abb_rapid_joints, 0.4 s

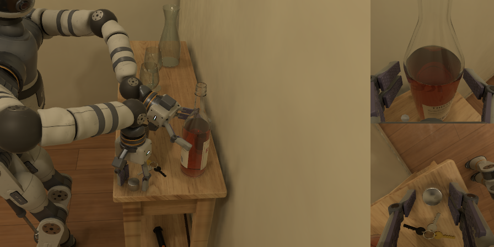R joints 144 61 43 112 -77 -73 -18, 373 -315 25, 0 0 -100, -86 51 0, 56. L joints 121 -19 62 67 -148 -39 103, 549 -257 135, 78 -53 -34, -56 -83 0, 102. Torso joints 415. Camera 379 -1049 780, 13 79 -60, 99 -12 6
T_ROB_R: MoveAbsJ [143.6,61.1,43.1,111.9,-77.4,-72.6,-18.1], vmax, fine, tool0;
T_ROB_R: g_MoveTo 56.4;
T_ROB_L: MoveAbsJ [120.7,-18.7,61.7,67.4,-147.8,-39.3,102.9], vmax, fine, tool0;
T_ROB_L: g_MoveTo 102.2;
Set_torso [414.9];

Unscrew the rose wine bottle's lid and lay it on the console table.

T_ROB_R: MoveAbsJ [149.2,60.9,44.5,110.9,-72.9,-78.4,-19.5], vmax, fine, tool0;
T_ROB_L: MoveAbsJ [126.6,-11.4,64.6,86.3,-149.8,-48.6,107.9], vmax, fine, tool0;
T_ROB_L: g_MoveTo 102.4;
